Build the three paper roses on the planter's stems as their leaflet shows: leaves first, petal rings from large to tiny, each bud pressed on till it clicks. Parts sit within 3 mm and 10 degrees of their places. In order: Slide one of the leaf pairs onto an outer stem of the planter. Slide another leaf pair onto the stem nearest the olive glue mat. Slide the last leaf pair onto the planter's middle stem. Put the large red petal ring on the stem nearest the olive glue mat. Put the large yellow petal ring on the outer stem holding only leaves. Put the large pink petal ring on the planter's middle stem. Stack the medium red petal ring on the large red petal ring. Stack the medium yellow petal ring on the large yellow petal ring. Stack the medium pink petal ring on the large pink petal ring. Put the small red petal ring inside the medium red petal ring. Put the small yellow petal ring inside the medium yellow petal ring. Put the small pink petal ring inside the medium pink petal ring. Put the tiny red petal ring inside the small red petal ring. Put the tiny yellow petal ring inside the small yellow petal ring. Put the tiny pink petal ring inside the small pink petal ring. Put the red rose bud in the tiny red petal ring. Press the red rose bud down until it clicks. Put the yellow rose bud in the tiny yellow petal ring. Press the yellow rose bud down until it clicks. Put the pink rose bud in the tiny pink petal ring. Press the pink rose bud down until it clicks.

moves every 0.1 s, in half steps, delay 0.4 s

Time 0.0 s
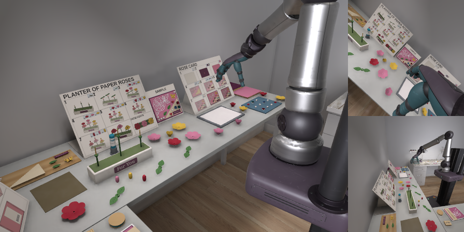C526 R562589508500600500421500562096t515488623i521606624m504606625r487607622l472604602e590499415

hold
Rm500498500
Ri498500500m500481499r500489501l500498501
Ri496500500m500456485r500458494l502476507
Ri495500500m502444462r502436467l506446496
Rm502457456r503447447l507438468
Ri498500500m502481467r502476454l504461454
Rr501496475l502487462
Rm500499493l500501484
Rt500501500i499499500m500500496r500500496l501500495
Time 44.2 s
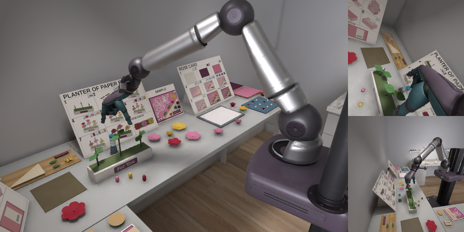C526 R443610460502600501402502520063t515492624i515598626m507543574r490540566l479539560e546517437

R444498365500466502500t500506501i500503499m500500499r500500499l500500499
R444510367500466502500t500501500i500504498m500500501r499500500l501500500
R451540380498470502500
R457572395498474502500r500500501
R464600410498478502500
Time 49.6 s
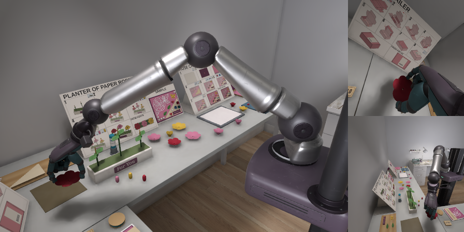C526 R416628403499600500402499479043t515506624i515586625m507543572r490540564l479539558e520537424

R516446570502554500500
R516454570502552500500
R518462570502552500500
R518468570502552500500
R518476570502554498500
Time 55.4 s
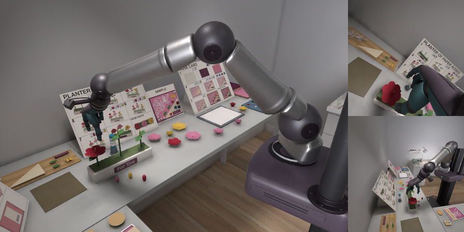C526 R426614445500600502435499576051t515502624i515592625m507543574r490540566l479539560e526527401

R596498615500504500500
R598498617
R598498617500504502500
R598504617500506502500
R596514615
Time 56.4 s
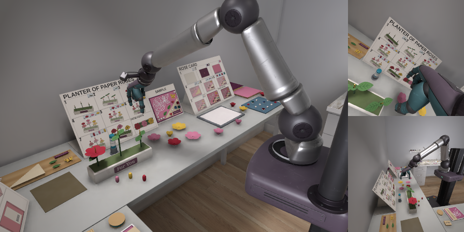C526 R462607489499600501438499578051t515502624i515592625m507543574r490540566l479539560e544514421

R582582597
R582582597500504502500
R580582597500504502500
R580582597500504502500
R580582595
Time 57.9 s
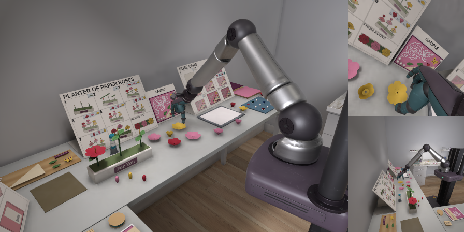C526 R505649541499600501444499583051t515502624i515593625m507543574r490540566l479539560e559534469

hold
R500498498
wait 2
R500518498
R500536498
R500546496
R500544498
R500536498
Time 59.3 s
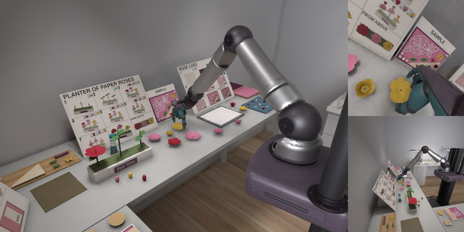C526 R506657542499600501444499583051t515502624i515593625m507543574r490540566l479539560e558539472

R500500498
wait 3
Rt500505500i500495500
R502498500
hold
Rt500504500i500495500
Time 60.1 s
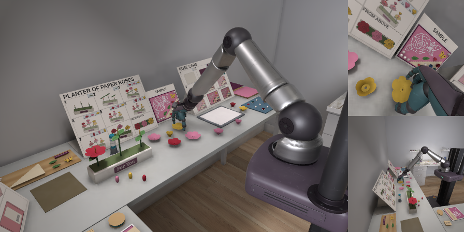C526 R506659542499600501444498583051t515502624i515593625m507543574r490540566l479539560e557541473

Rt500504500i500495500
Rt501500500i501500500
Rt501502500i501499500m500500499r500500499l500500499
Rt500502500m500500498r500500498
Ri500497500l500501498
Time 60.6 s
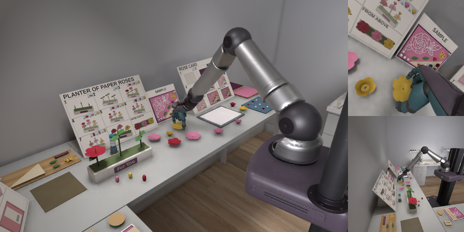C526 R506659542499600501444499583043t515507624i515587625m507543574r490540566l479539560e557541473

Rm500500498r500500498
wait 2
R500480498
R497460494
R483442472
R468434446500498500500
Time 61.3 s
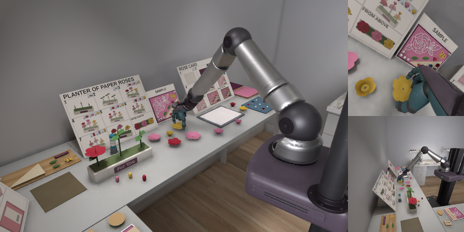C526 R506659542499600501444499583043t515507624i515587625m507543572r490540564l478540558e557541473

R451432418
R438430401500496498500
R437422395
R437410397500496498500
R442398403
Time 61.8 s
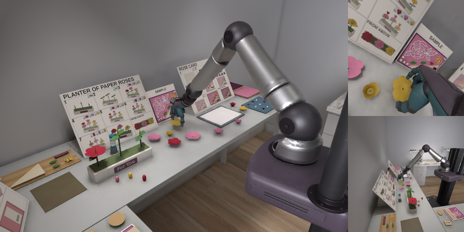C526 R503651537499600501444498583043t515507624i515587625m507543571r490540564l478540558e557535469

R444390407500496500500
R446388410500496500500
R446386410500496500500e514450407
R446388410500494498500e520456414
R444394405e519462418
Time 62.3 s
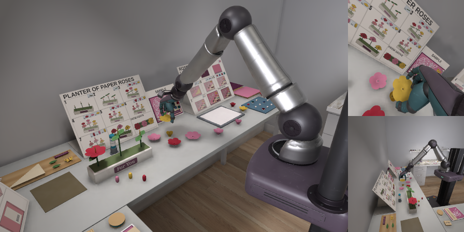C526 R490634518500600501442499581043t515507624i515587625m507543571r490540564l478540558e548522449

R439414397500494498500e509472420
R432438386498494500500e496484423
R427470379498492500500e484496430
R427496379500492500500e473506437
R444540407e457518455
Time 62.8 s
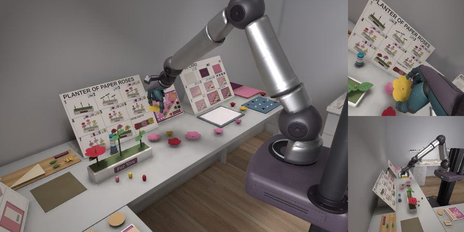C526 R478613500500600502439499579043t515507624i515587625m507543571r490540564l478540558e550512429

R464574440e447530472
R485584470500498500500e447532488
R495572487e458528495
R500544496
R502522498t501502500
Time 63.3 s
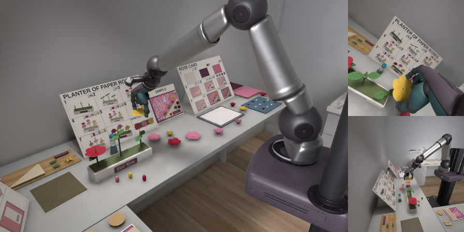C526 R464611478500600502436499576043t515507624i515587625m507543571r490540564l478540558e547511416

hold
hold
hold
hold
hold
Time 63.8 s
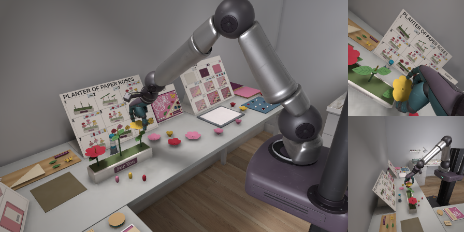C526 R463622476500600502435499576043t515507624i515587625m507543571r490540564l478540558e539516414

hold
R504498502
hold
R504498502
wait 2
R504504500
R504510500500498500500
R504514500
R504514500
R502514500
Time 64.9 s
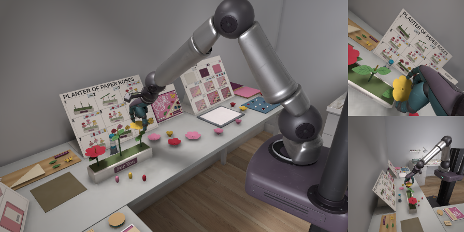C526 R463622476500600502435499576043t516507624i515587625m507543571r490540564l478540558e539516414

R502516500
R502522500
R504528500
R504530500
R504530500
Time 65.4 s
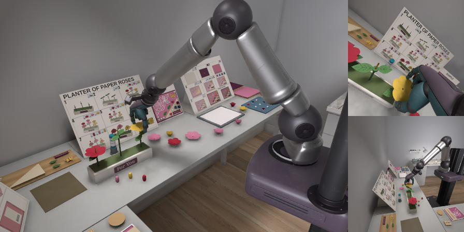C526 R463625476500600502434499575043t516507624i515587625m507543571r490540564l478540558e538517415

R502520500
hold
hold
hold
hold
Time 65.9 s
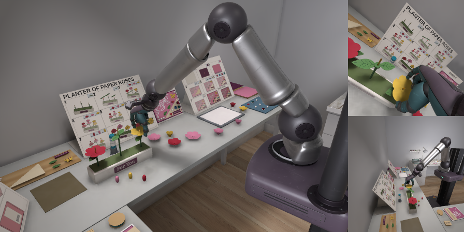C526 R463630476500600502434499575043t516507624i515587625m507543571r490540564l478540558e535519415

Rt500501500i500499500
Rt501500500i500499500
Rt500498500i500502500
Rt500497500i500504500
hold
Rm500500501r500500501
Rm500500502l500500501
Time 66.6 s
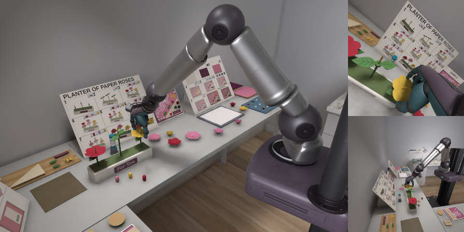C526 R463631476500600502434499575044t516506624i515587625m507543571r490540564l478540558e534520415

Rt499499500r500500502
hold
Rm500500501l501500501
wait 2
R502478500t500498500i500502500l500499501
R502454500
R502418500
R506394499
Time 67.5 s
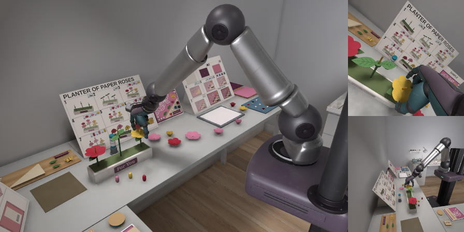C526 R463631476500600502434499575049t515503624i515591625m507543574r490540566l479540559e534520415

R520382486500494500500
R536388470498486500500
R560426444498476500500
R581474424498468500500
R590526415500464500500
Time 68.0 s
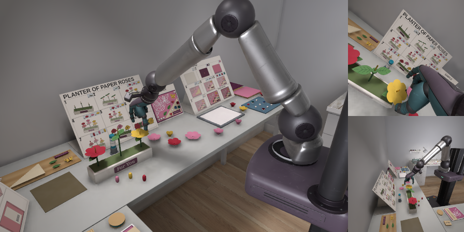C526 R463619476500600502434499575051t515501624i515592625m507543574r490540566l479539560e539516415

R588562417500462500500
R585584421498464500500
R581594424498466500500
R578596428498466502500
R574592430498468502500
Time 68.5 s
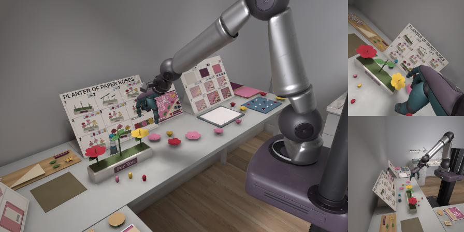C526 R476611464500600502422499563051t515501624i515592625m507543574r490540566l479539560e558505413

R563578440498472502500
R551560453498478500500
R534538469
R518520484500492500500
hold
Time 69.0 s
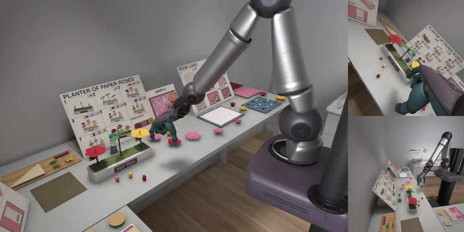C526 R490629449499600501410499543051t515501624i515592625m507543574r490540566l479539560e562504417

hold
hold
R504498500
hold
B503494497
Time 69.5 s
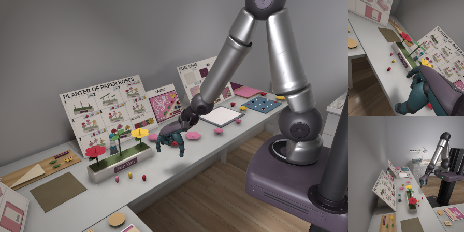C526 R495636444499600501406499535051t515501624i515592625m507543574r490540566l479539560e559506420

B508483492
B514469487
B519458482
B522450478
B524445475
B525442474
B525443474
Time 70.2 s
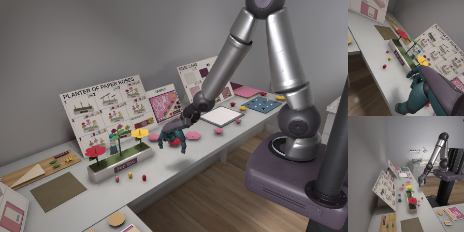C526 R498635453499600501407499537051t515501624i515592625m507543574r490540566l479539560e562506428

B524446476
B521453479
B517462483
B512473487
B507485493
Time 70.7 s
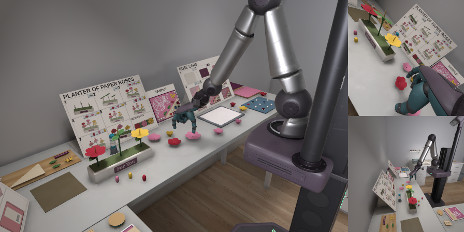C526 R512636493499600501411499545051t515501624i515592625m507543574r490540566l479539560e573506462

hold
hold
hold
hold
hold
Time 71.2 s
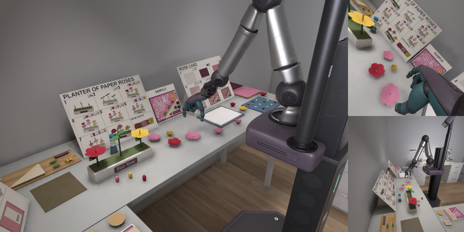C526 R523635517499600500413499550051t515501624i515592625m507543574r490540566l479539560e582506483

hold
hold
R502514498
R502532498
R502554498
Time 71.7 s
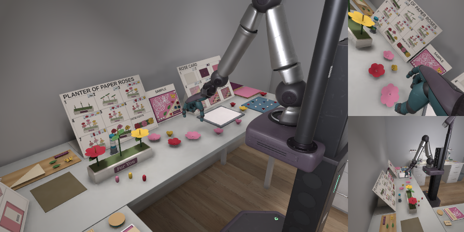C526 R522636517499600501413499550051t515501624i515592625m507543574r490540566l479539560e582506483

R502566498
R502562500
R502552498
R502532500
hold
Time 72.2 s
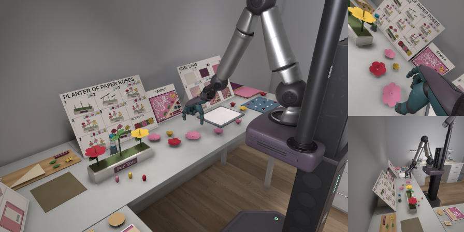C526 R522641517499600500413499550051t515501624i515592625m507543574r490540566l479539560e577508484

hold
hold
hold
hold
hold
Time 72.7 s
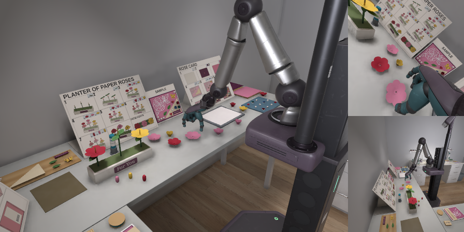C526 R522649517499600501413499550051t515501624i515592625m507543574r490540566l479539560e568514488

R502500498
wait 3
R502516498
R502534500
R502544500
R502544500
R502536500
R502530498
R502518500
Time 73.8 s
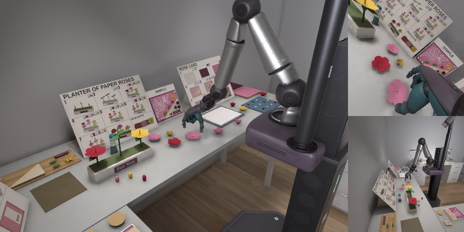C526 R522651517499600501413499550051t515501624i515592625m507543574r490540566l479539560e566515489

R502510500
hold
hold
hold
Rt500505500i500494500
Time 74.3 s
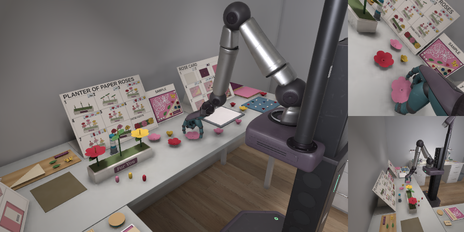C526 R522658517499600501413499550051t515501624i515592625m507543574r490540566l479539560e559521492

hold
R504500500t500505500i500494500
Rt500505500i500494500
Rt500501500i500499500
Rt500502500i500498500m500500499l500500499
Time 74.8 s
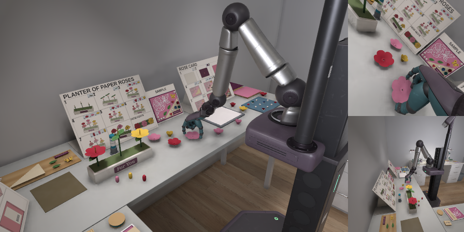C526 R522659517499600501413499550048t515503624i515590625m507543574r490540566l479539560e559522493

Rr500500499l500500498
Rm500500498r500500498
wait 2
R502480498
R498460496
R482434484500498502500
R461418470500494502500
R435412451500492500500
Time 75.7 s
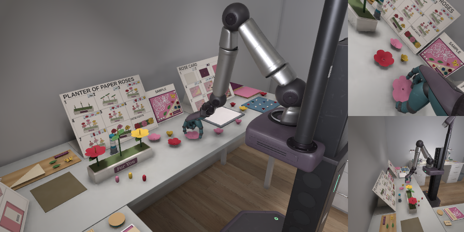C526 R522659517499600501413499550044t515506624i515586625m507543572r490540564l478539558e559522493

R418412437500488500500
R413408432500488500500
R413400432500488500500
R419392435500488500500
R420388437500488500500
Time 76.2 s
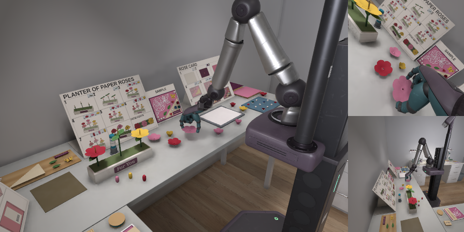C526 R519650514499600501413499549044t515506624i515586625m507543572r490540564l478539558e566514485

R420388437500486502500
R418390437500484502500
R413400432500482502500
R405412427500478500500
R398432420500472500500
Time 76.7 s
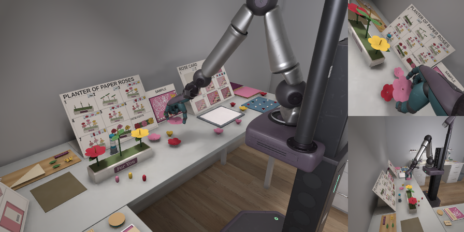C526 R500629500499600501409499541044t515506624i515586625m507543572r490540564l478539558e575506470

R391452416498468500500
R387472413498464500500
R385486411498460502500
R383494409500456502500
R385496411500454502500
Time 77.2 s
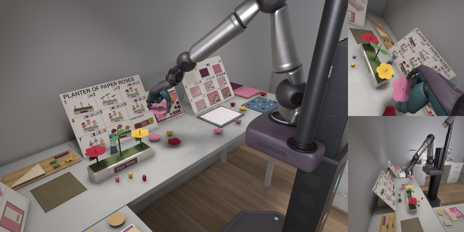C526 R481610487499600501404499528044t515506624i515586625m507543572r490540564l478539558e578505465

R394500418500454502500
R407504427498458502500
R435516449498470502500
R461526468
R483524486
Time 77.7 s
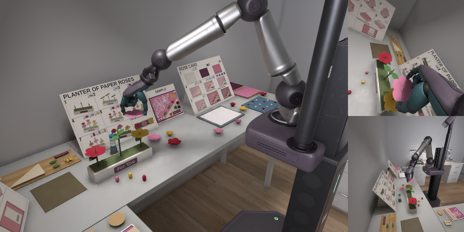C526 R458607470499600500400499501044t515506624i515586625m507543572r490540564l478539558e564512469

hold
hold
hold
hold
R502504498502500502500
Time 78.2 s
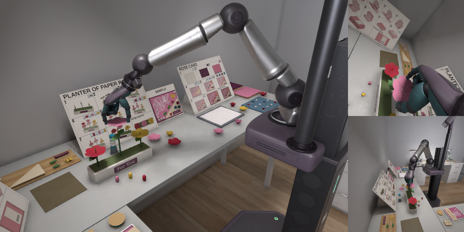C526 R445610460499600500402499482044t515506624i515586625m507543572r490540564l478539558e552521473

R502510498
R504514498
R504514500
R504514500
R502514500
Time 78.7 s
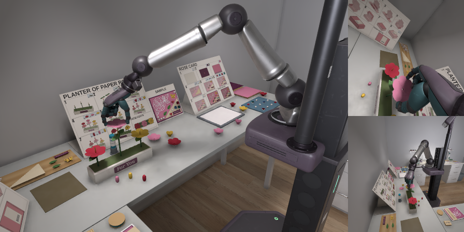C526 R444611460498600500402498482044t515506624i515586625m507543572r490540564l478539558e552522473

R502520500
R502526500
R504530500
R504530500
R504520500
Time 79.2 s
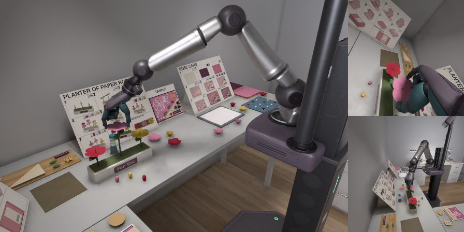C526 R444615460498600500402498482044t515506624i515586625m507543572r490540564l478539558e551523473

R502510500
hold
hold
hold
Rt500501500i500499500
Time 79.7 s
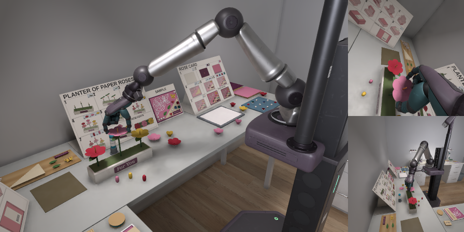C526 R444620460498600500402498482044t515506624i515586625m507543572r490540564l478539558e549525474

Rt499500500i500499500
Rt500498500i500502500
Rt500496500i500504500
hold
Rt500499500i500503500m500500501r500500501
Ri500501500l500500501
Rm500500502r500500502
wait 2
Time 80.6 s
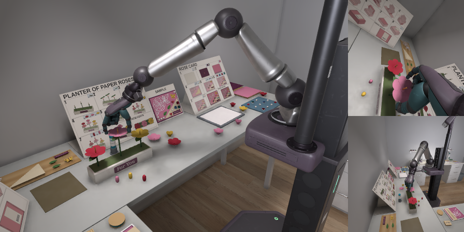C526 R444620460498600500402498482049t515503624i515590625m507543572r490540564l478539558e548525474

R504476500t500503500i500497500
R506452501m500500499r500500499
R519426512500504500500m500501500r499500500l501500501
R539414526500508500500t500503500i500497500m500500499r500500499l501500500
R569432548500514500500i500497500m500500501r500500501
R593458567500518500500i500497500m500500499r500500499
R610482578500524500500i500499500m500500501r500500501l500500501
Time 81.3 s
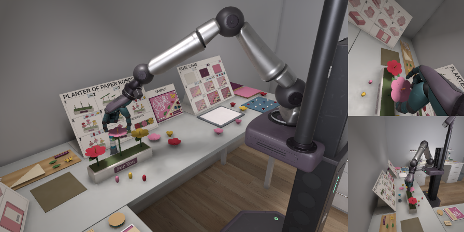C526 R444617460498600500402498482045t515505624i515588625m507543574r490540565l478539559e549524474

R617496585500526498500i500501500
R621504586500528498500i500501500
R620514584500528498500
R612536579500528500500
R603562572500526500500
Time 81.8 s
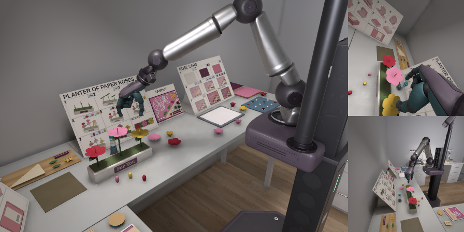C526 R457607469497600500400497491041t515508624i515585625m507543573r490540565l479539559e563513474

R592588564500524500500
R580604557500522498500
R569616548500520498500
R560624541500516500500
R554624536500514500500
